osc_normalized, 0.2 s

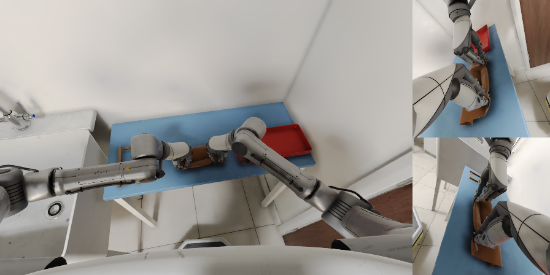R 497 -64 39, -1 0 -100, 27 96 0, 0, tips 16 39 135, 18 55 135, 7 48 71, -11 45 63. L 480 66 38, 0 0 -100, -47 88 0, 0, tips 17 -41 135, 21 -56 136, 7 -48 69, -11 -46 61. Base. Head -3 56. Camera 126 -4 755, 56 -3 -83, -5 -100 0

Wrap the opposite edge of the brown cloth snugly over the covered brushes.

[0.005, -0.018, -0.005, 0.000, 0.000, 0.000, 0.35, -0.019, -0.157, -0.008, -0.007, 0.175, -0.004, 0.000, 0.001, 0.027, 0.000, 0.000, 0.019, 0.001, 0.016, 0.001, 0.000, 0.000, 0.000, 0.38, -0.018, 0.186, 0.004, -0.010, -0.196, 0.007, 0.000, 0.000, 0.032, 0.000, 0.006, 0.025, 0.000, 0.000, 0.000, 0.000, 0.000]
